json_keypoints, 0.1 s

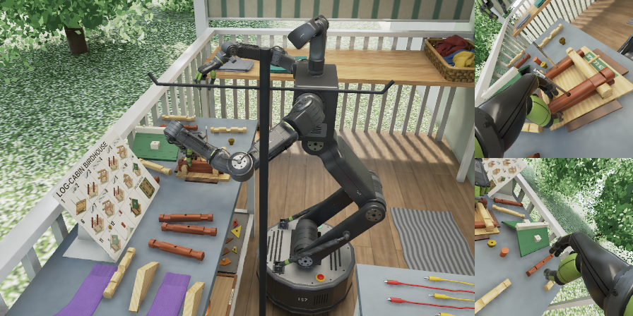R 550 -218 234, 19 15 -97, 81 54 24, 36, tips 15 21 125, 24 72 125, 7 73 125, -10 41 66, -21 39 60. L 511 202 74, -3 0 -100, 0 100 0, 36, tips 15 -21 124, 24 -72 125, 7 -73 125, -10 -41 62, -22 -40 57. Base. Camera 59 1535 942, 16 -83 -53, -98 -17 -3
{"right": {"points": [526.8, -236.1, 350.4, 527.3, -233.5, 227.2, 572.6, -203.5, 240.8], "thumb": [15.5, 21.5, 124.6], "index": [23.6, 72.3, 125.3], "middle": [6.5, 72.6, 124.9], "ring": [-9.8, 40.7, 65.6], "little": [-21.4, 38.7, 59.9]}, "left": {"points": [514.9, 202.1, 193.6, 510.9, 230.3, 73.7, 511.0, 173.9, 73.7], "thumb": [15.0, -21.1, 123.7], "index": [23.8, -72.5, 125.2], "middle": [6.8, -72.7, 124.8], "ring": [-10.1, -41.2, 61.7], "little": [-21.9, -40.1, 57.0]}, "base": [0.0, 0.0, 0.000]}

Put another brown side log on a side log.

{"right": {"points": [526.9, -236.3, 350.3, 527.3, -233.8, 227.1, 572.8, -203.6, 240.7], "index": [23.6, 71.8, 125.3], "middle": [6.5, 73.0, 124.8], "ring": [-9.8, 40.7, 64.9], "little": [-21.2, 38.7, 59.9]}, "left": {"points": [518.8, 201.6, 225.8, 517.1, 229.7, 105.8, 519.1, 173.5, 105.8], "thumb": [15.1, -20.5, 123.7], "index": [23.8, -72.8, 125.2], "middle": [6.8, -72.8, 124.8], "ring": [-10.1, -41.2, 63.7], "little": [-21.8, -40.0, 58.0]}, "base": [-0.1, 0.1, 0.000]}
